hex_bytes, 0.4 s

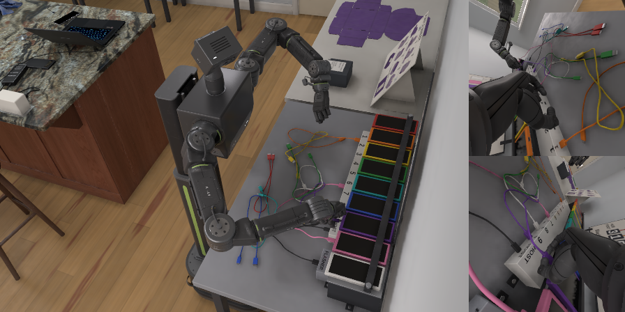R 197 1275 906, 30 95 -12, 35 1 94, 0, tips 16 30 90, 16 47 90, 6 37 52, -9 36 47, -18 35 43. L 220 1230 1374, 32 94 -14, 39 0 92, 16, tips 14 -19 91, 14 -59 92, 5 -37 62, -8 -34 55, -18 -33 50. Base. Camera 1370, -8 71 70, 99 11 0

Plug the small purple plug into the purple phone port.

7CE8107C19A392C83CFE18008008007FD80380C800800800800800800800800800800800800800800800CE1800800800800800800800800800800800800800800800800800800
